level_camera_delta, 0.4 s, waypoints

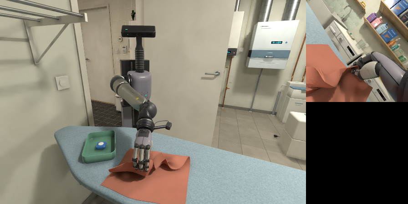R -22 342 361, -4 91 -41, -10 -41 -91, 0, tips 12 36 103, 19 45 106, 4 46 106, -12 45 103. Camera 1279, 0 33 94, 100 -1 0

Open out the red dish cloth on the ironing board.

R500500500500500500536t501479501i499519500m499518500r501518498
